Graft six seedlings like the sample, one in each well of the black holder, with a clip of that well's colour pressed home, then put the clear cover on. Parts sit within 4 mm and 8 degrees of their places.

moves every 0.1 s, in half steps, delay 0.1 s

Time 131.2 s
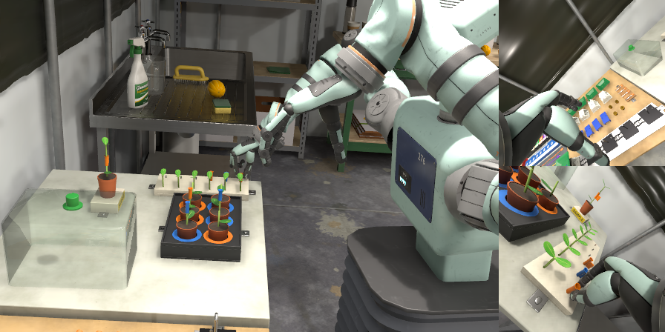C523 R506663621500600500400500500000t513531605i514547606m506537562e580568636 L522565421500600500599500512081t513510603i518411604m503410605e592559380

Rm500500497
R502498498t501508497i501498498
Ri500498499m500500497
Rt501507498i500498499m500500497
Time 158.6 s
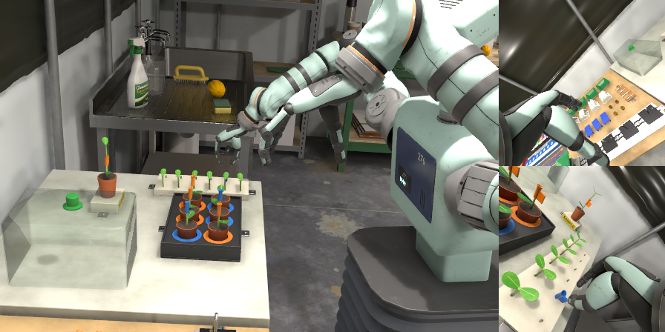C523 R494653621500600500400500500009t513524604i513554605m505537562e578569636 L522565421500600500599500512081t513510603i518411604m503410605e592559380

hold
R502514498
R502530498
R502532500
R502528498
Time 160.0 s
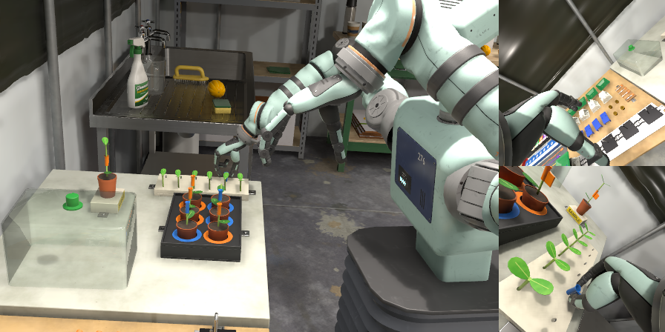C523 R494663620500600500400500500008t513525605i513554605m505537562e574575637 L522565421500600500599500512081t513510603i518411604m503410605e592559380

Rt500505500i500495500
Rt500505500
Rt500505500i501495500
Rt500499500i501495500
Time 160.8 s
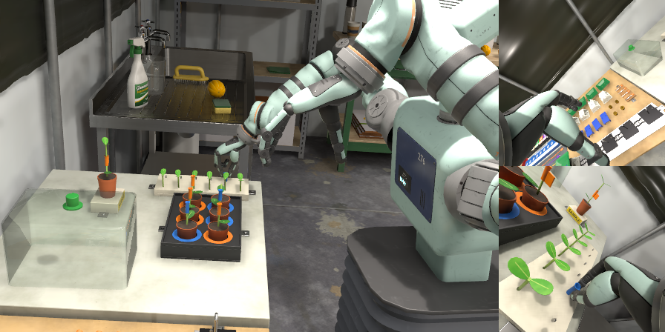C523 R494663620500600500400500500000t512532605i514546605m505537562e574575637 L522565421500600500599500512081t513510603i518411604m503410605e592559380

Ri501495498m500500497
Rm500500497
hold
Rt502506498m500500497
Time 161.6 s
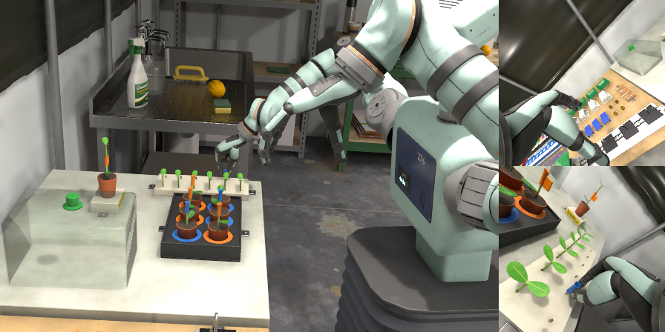C523 R494660620500600500400500500000t513534604i514546605m505537556e575574637 L522565421500600500599500512081t513510603i518411604m503410605e592559380

R502430458t501504499i500496499m500500499
R501438432500502500500t501503499i500497499m500500501
R499450413m500500502
R498462403500502500500
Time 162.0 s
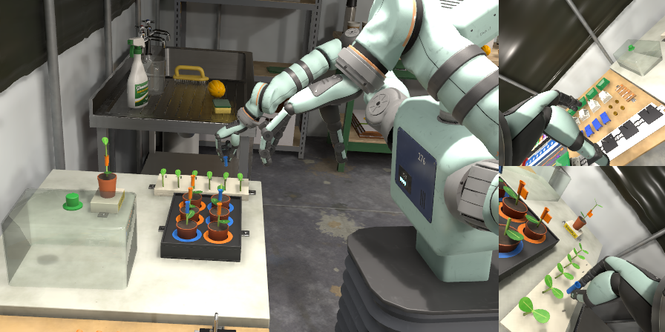C523 R494647612500600500400500501000t513533604i514546605m505537555e578568636 L522565421500600500599500512081t513510603i518411604m503410605e592559380

R498472401498504500500t501505499i500496499
R498474399498504500500i501495499
R500476403500504500500t501506498i501494498e444540496
R501482410t501507498i501493498m500500499e437538488
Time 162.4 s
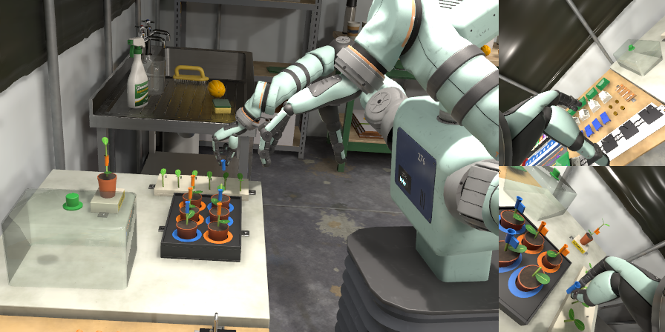C523 R493640587500600500400500504000t513533605i514546605m505537556e570575636 L522565421500600500599500512081t513510603i518411604m503410605e592559380

R501492430
R500506458m500500498
R500510478t501506498i501494498
Rt501504499i501496499m500499500
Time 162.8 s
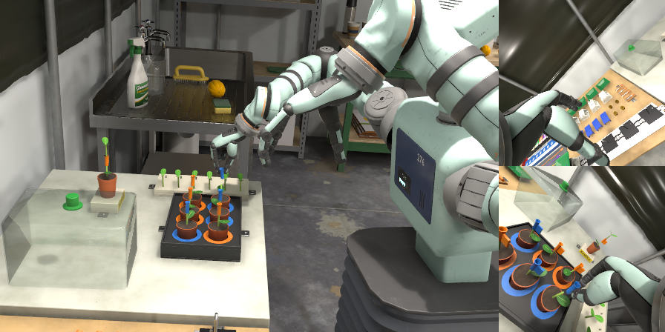C523 R493640574500600500400500504000t513533605i514546605m505537555e559582634 L522565421500600500599500512081t513510603i518411604m503410605e592559380

Rm500500501
Rm500500502
hold
hold
hold
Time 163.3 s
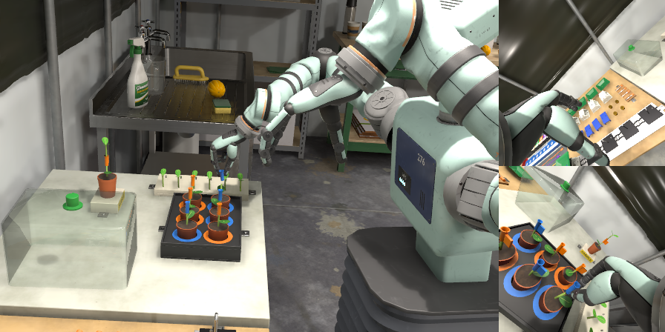C523 R493640573500600500400500504000t513533605i514546606m505537556e558583633 L522565421500600500599500512081t513510603i518411604m503410605e592559380

hold
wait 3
R504498502
hold
hold
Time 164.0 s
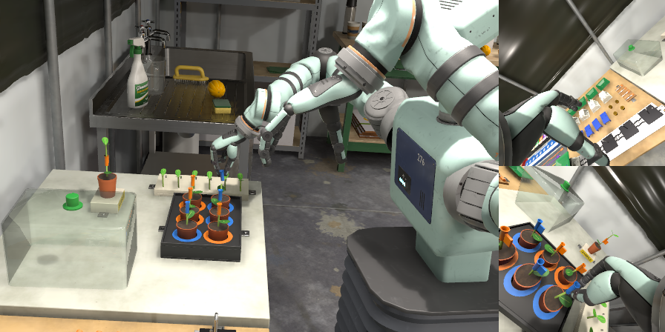C523 R493641574500600500400500504000t513533605i514546606m505537556e558583633 L522565421500600500599500512081t513510603i518411604m503410605e592559380

hold
R502500502495502506500
R504504504491502507500
R504506504493500507500
R504506504495500506500
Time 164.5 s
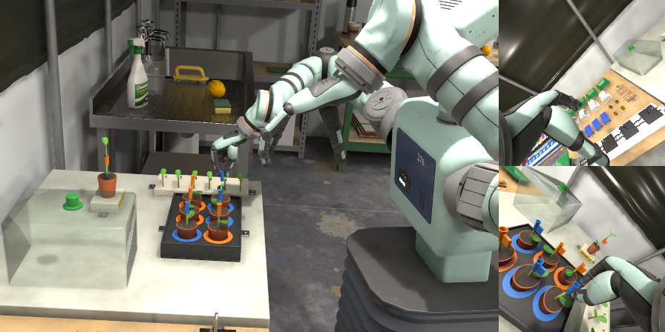C523 R493641574497600497400498505000t513533605i514546606m505537556e560582634 L522565421500600500599500512081t513510603i518411604m503410605e592559380

R502508504496500504500
R502508500
R502508500
R502508500
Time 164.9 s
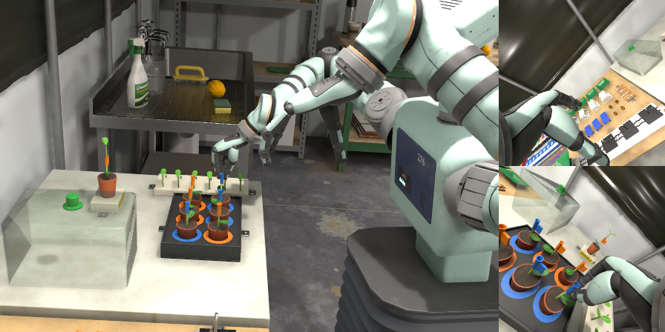C523 R493644574494600494400495505000t513533605i514546606m505537556e562582635 L522565421500600500599500512081t513510603i518411604m503410605e592559380

hold
hold
hold
R502500500t502508497i501492497
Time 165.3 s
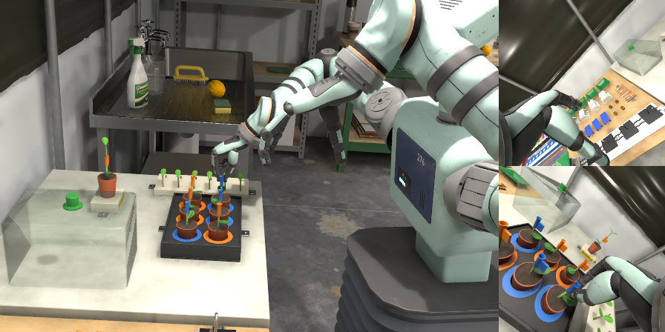C523 R493645574494600494400495505000t513533605i514546606m505537556e561583635 L522565421500600500599500512081t513510603i518411604m503410605e592559380

R502502500t502512496i502488495m500500499
R502504500t502514495i502487494m500500498
R502504500i502487494
R502504500t502515494i502486494m500500498
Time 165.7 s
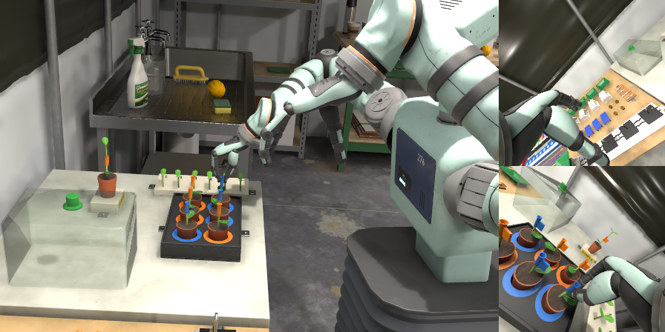C523 R493646574494600494400495505000t513534605i514545605m505537556e561584635 L522565421500600500599500512081t513510603i518411604m503410605e592559380

R502506500t502518492i503483492
R502510500t503521491i504481491m500501498
R500512500t503523489i504478488
R500510500t504525487i505475486
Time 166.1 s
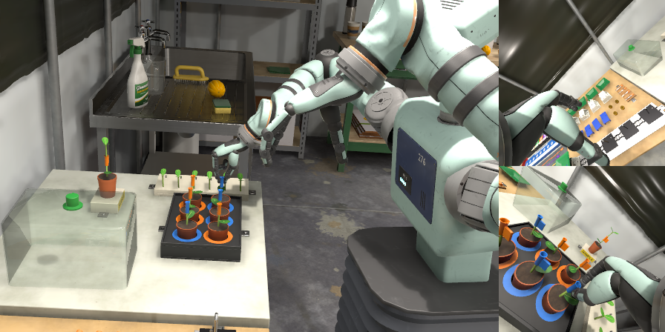C523 R493646574494600494400494505000t513535604i514545605m505538554e561584635 L522565421500600500599500512081t513510603i518411604m503410605e592559380

R502510500t505527485i506473484
hold
R502506500t504527486
R500500502
R500494502
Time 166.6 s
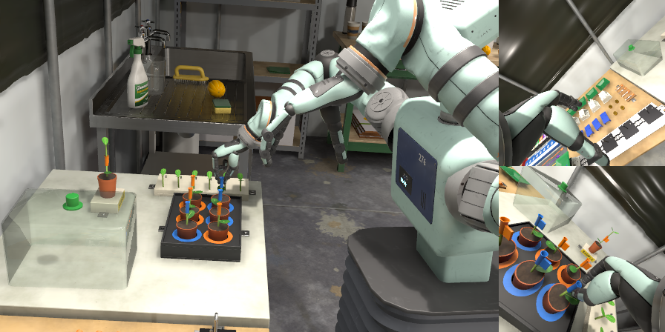C523 R493647574494600494400494505000t513535604i514545605m505538553e561584635 L522565421500600500599500512081t513510603i518411604m503410605e592559380

R502494500
Rt504524488i505476487
Rt503517493i503483492
Rt502512496i502487495
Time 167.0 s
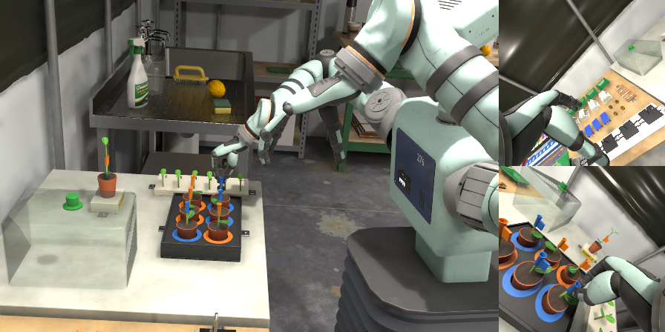C523 R493646574495600494400495505000t513535604i514545605m505538553e561584635 L522565421500600500599500512081t513510603i518411604m503410605e592559380

Rt502511496i502489495
R502492500t502509497i501491497
R502488500t502508497i501493497
R502490500t502506498i501494498
